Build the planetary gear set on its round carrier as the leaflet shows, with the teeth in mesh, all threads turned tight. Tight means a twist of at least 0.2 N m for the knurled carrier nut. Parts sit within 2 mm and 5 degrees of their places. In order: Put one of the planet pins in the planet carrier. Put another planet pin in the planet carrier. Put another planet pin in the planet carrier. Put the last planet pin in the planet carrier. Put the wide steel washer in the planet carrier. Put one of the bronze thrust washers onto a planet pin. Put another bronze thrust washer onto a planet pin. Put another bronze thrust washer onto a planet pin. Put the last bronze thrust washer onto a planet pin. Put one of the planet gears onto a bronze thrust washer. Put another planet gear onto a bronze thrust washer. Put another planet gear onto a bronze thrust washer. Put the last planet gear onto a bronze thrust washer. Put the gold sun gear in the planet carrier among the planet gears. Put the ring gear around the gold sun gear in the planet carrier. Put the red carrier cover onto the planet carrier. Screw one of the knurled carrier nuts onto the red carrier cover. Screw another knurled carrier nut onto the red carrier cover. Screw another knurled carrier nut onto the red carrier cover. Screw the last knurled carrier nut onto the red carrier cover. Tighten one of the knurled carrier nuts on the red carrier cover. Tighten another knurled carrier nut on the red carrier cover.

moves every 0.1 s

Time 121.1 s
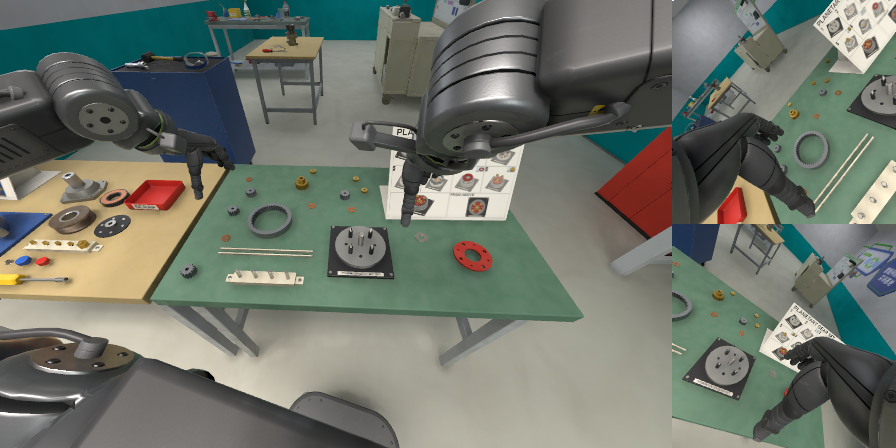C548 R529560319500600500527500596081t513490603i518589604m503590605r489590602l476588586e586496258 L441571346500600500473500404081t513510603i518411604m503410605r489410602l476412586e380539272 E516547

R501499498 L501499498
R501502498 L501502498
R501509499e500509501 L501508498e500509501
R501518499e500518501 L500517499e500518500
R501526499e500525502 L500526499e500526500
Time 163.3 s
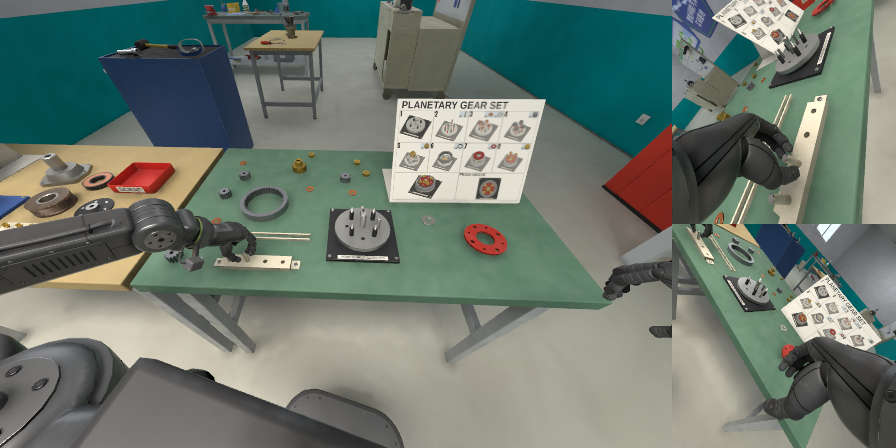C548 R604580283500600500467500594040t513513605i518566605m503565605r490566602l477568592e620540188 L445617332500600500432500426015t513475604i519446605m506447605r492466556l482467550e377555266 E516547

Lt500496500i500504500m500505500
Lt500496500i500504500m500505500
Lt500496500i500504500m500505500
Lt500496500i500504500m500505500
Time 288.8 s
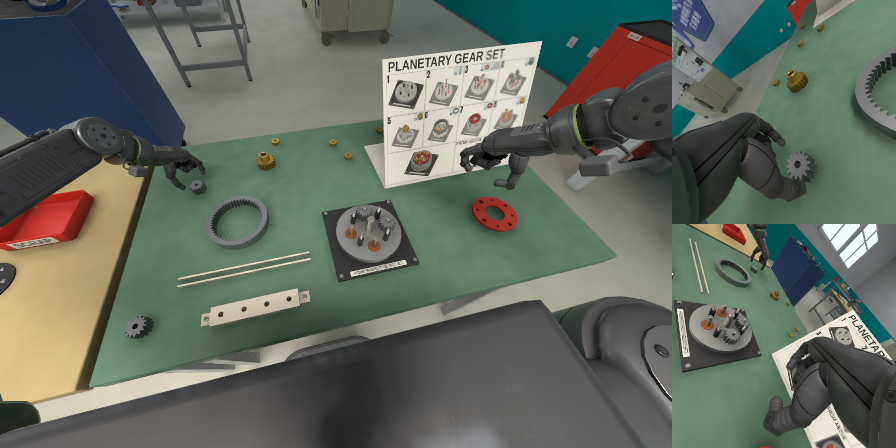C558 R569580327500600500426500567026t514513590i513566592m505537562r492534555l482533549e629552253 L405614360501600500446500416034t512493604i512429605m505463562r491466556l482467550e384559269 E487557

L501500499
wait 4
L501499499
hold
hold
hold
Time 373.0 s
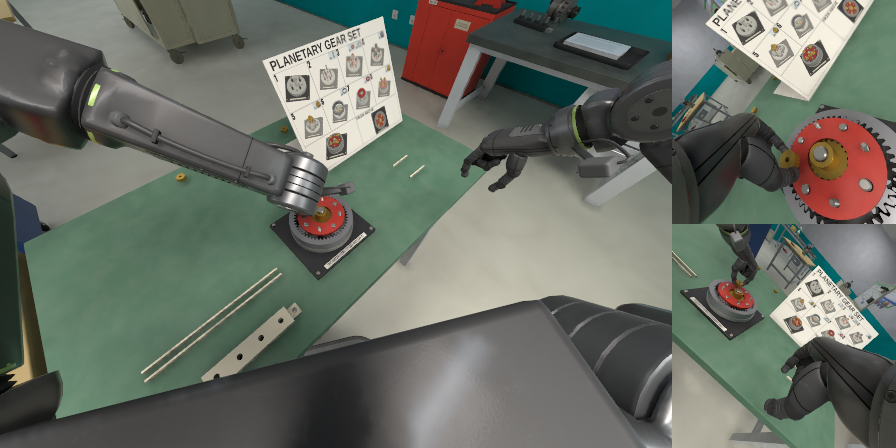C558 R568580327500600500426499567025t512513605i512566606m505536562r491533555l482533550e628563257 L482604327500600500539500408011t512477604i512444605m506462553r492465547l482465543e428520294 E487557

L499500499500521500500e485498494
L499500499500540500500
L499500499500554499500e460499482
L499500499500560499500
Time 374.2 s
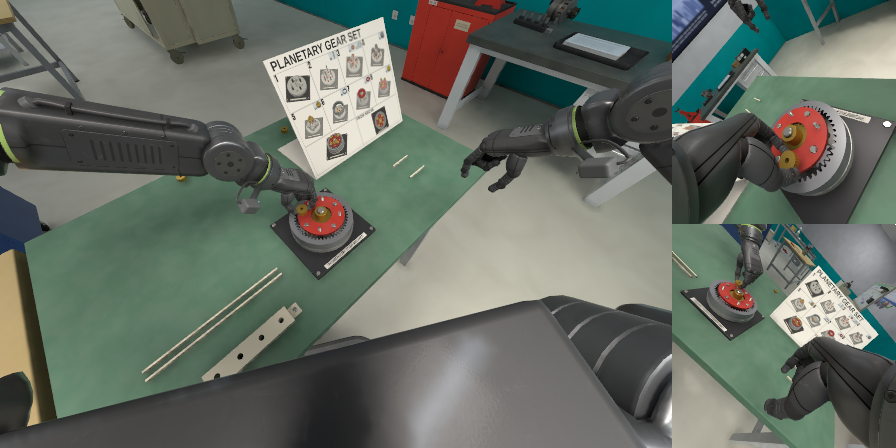C558 R568581327500600500426499567025t512513605i512566606m505536562r491533555l482533550e628564257 L483605328498600500405498469011t512478604i513445605m506462553r491464547l482465542e405528285 E487557

L499499499499556499500e495561515
L500499498499560499500
L500499497499561498500
L500499498499557498500e531523523
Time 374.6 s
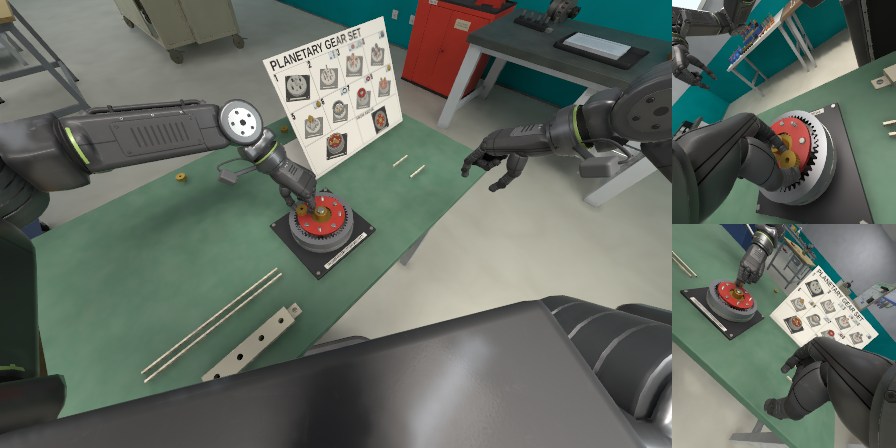C558 R568580326500600500426499567025t512513605i512566606m505536562r491533555l482533550e628563256 L483604327499600500408499539011t513477604i513445605m506462553r491464547l482465542e406546291 E487557

L500499498499539499500
L501499498500515500500t500490498i502509498
L500499498500483501500t500497499i501503499
L500500498500459501500t499500500i500499500e475488483
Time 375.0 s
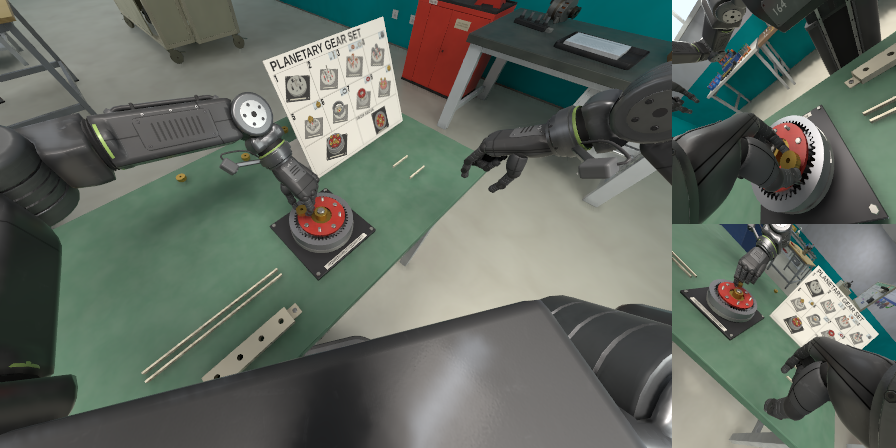C558 R568581326500600500426499567025t512513605i512566606m505536562r491533555l482533550e628564256 L483605327499600500412500548013t513479605i513445605m506462553r491464547l482465542e410549294 E487557

L499500498500444500500t500500499i499498500
L499500499500440500500t501501500i499497500e477467478
L500499499501440499500
L501498499501443499500e515428486
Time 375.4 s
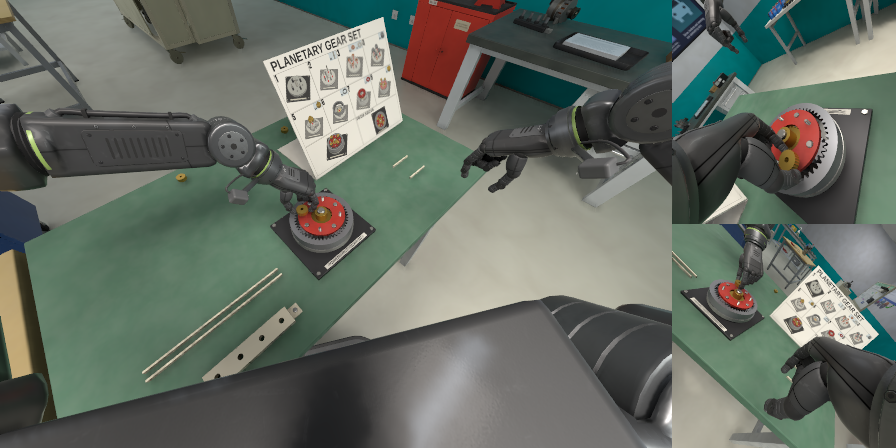C558 R568581326500600500426500567025t512513605i512566606m505536562r491533555l482533550e628564256 L483605328498600500402498478016t513481604i512442605m506462553r491464547l482465542e402538287 E487557

L501498499501454498500
L499498499501466499500
L498498498500475500500i500501500e540450494
L498499497499478500500
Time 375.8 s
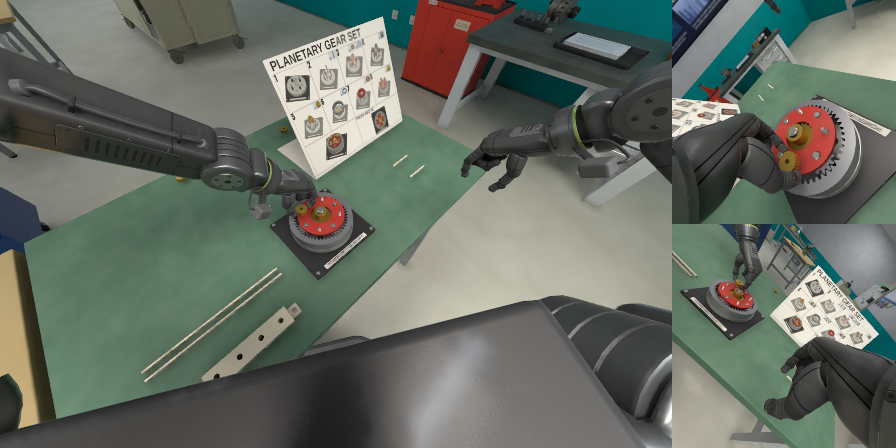C558 R568581327499600500426499567025t512513605i512566606m505536562r491533555l482533550e628563257 L483605327499600500420499440017t513481605i512442605m506462553r491464547l482465542e415514284 E487557

L498499498500479500500
L498500499500473500500m500500501r500500501l500500501
L498499500501461500500i500499500m500501503r500501502e487526509
L499499500501449500500
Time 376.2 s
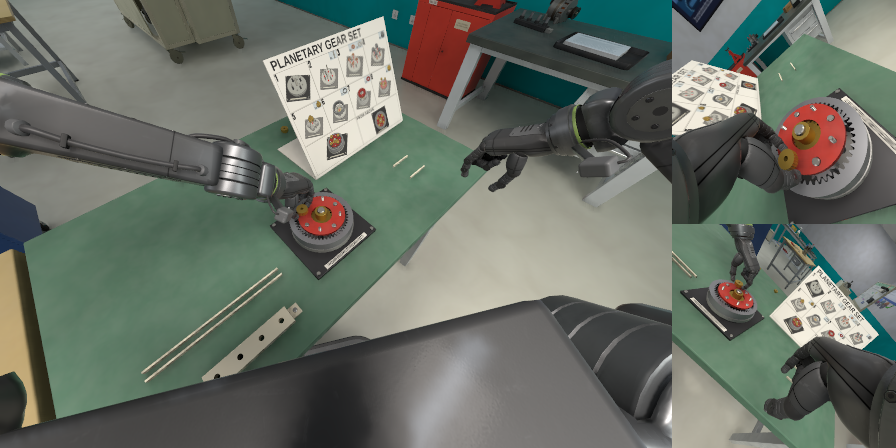C558 R568580327500600500426500567025t512513605i512566606m505536562r491533555l482533550e628563257 L483605327499600499447498415016t513481604i512441605m506463555r491464548l481465543e411519285 E488557

L500498500501441500500l500500501e520512519
L500499500501439500500t500495500i501499500m499501507r501502507l501502507
L500499499501438500500e544501522
L499499498501446501500e546495517
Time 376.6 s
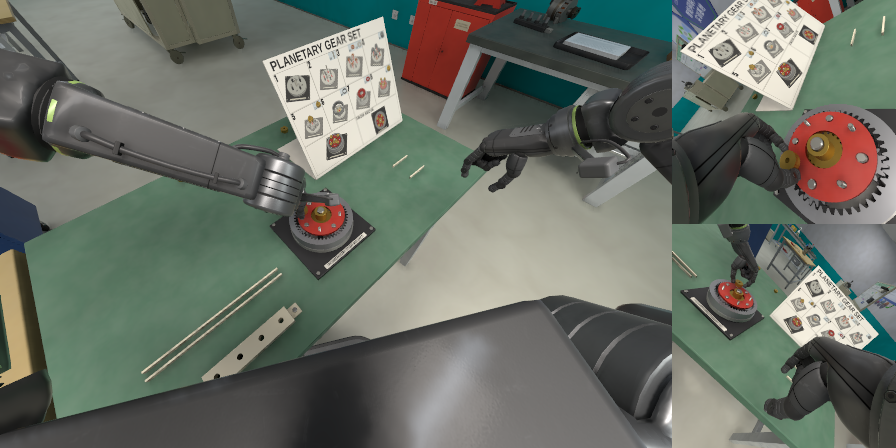C558 R568581327500600500426500567025t512513605i512566606m505536562r491533555l482533550e628563257 L482605328501600499518499402014t512479605i513440605m505464561r492467555l482467549e419522291 E487557

L499500498501466501500i500502500l500500501
Lt501492498i500508499m500499499r500499499l500500499
L499500499500495501500t502487496i501513497m500500497r500500497l501500498
Lt502486496i502513497
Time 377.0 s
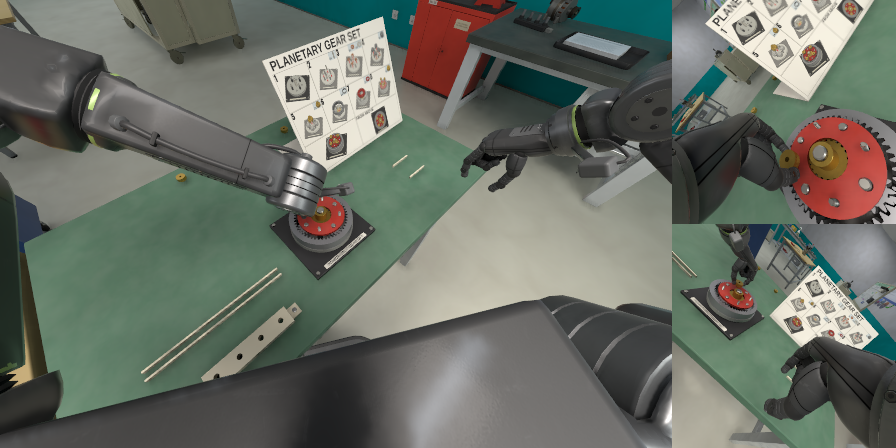C558 R568580327500600500426499567025t512513605i512566606m505536562r491533555l482533550e628563257 L482605328500600500539500408011t512477604i513444605m505464560r492466554l482467549e427521294 E487557

Lt502485496i502513497m500500497l501500498
Lm500500497r500500498l500500498
L500499499500508500500r500500498l500500498
L500499499500527500500m500500497r500500498l500500498e480497492
